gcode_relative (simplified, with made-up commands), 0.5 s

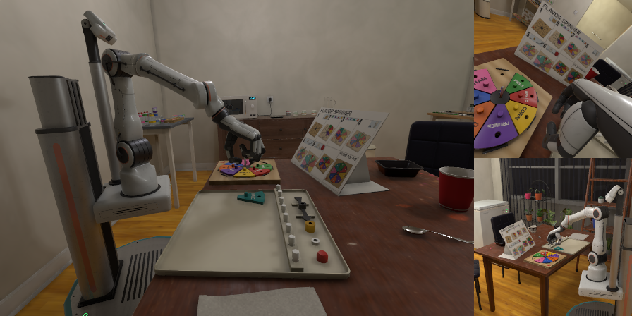R 473 -275 88, 1 3 -100, 96 -27 0, 11, tips 24 44 155, 25 90 156, 9 61 105, -14 57 94, -30 55 85. Base. Camera 214 -1045 336, 27 93 -26, 96 -29 -4

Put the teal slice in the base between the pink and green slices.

G91 G1 X-33.0 Y-92.5 Z-31.7 A-0.2 B0.6 C-25.9 S10.6
